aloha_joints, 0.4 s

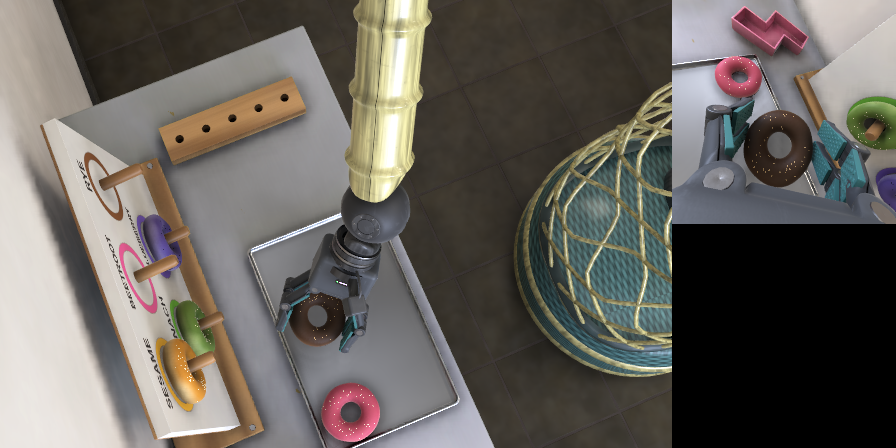R joints 116 13 34 104 37 18 -102, 806 42 116, 48 38 -79, 79 -58 20, 82. Torso joints 772. Camera 843 234 1428, -8 -24 -97, -95 32 0
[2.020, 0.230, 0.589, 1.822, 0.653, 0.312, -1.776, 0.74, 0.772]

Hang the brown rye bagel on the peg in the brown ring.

[2.108, 0.291, 0.565, 1.922, 0.500, 0.376, -1.891, 0.72, 0.772]
